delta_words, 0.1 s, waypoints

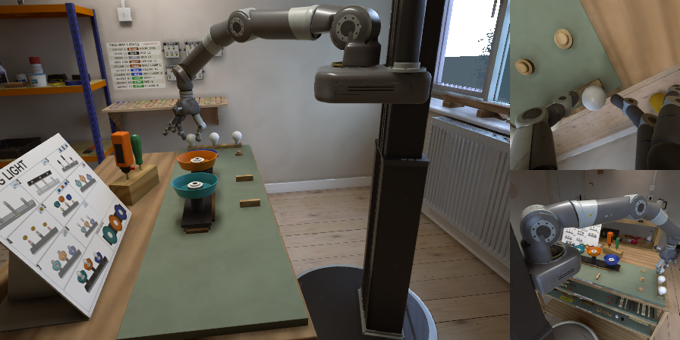R -307 392 1497, 0 100 0, -89 0 45, 57, tips 0 -41 176, 30 123 159, 0 39 178, -30 122 160. Base. Camera 476, -1 35 94, 100 3 0

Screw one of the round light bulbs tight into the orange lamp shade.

R right 0 tipaway 0 close 17t500510500i500502498m500490500r500503497 B501500500
